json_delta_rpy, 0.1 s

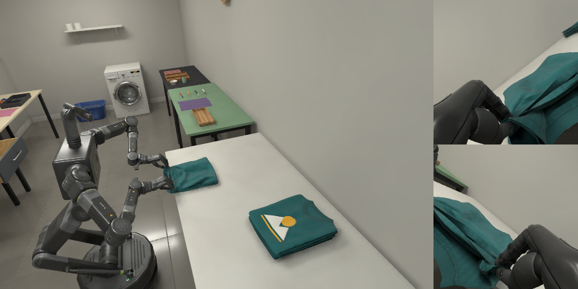R 475 -112 848, 59 15 -79, 77 19 61, 0, tips 14 34 123, 24 45 124, 5 47 126, -13 47 122, -28 49 109. L 479 108 852, 61 -9 -79, -78 11 -62, 0, tips 14 -37 124, 17 -51 125, 4 -48 125, -13 -47 122, -28 -49 110. Base. Camera 438 -1377 1817, 23 84 -50, 95 -30 -7

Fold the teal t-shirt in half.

{"right": {"position": {"x": -1.5, "y": 0.2, "z": -1.5}, "rotation": {"roll": 0.0, "pitch": -0.3, "yaw": 0.0}}, "left": {"position": {"x": -2.0, "y": 0.9, "z": -1.5}, "rotation": {"roll": 0.2, "pitch": -0.2, "yaw": -0.2}}}
